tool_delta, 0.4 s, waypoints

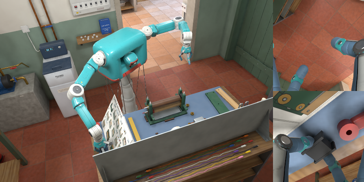R -347 1261 794, 0 100 2, -89 1 -45, 22, tips 0 -17 121, 85 0 117, 0 18 122, -85 0 117. L 339 1030 1501, 0 100 0, -98 0 -20, 52, tips 0 33 123, 92 0 112, 0 -33 123, -95 0 110. Base. Camera 1292, -6 67 74, 100 8 0

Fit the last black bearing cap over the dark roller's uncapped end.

R496483427500500500485t500529479i494500503m500460465r506500503 L500500500i504500496m500499500r499500499 B500500500
